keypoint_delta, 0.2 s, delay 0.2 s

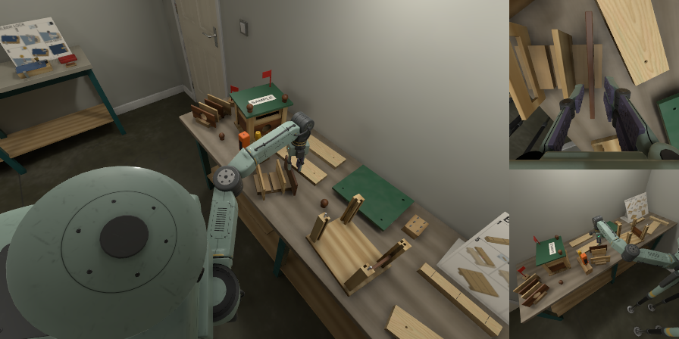R 183 823 718, 0 100 -1, 99 0 15, 32. Base. Camera 957, 0 76 65, 100 0 0

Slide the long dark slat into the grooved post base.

R497505508500500503500500505 B500500500
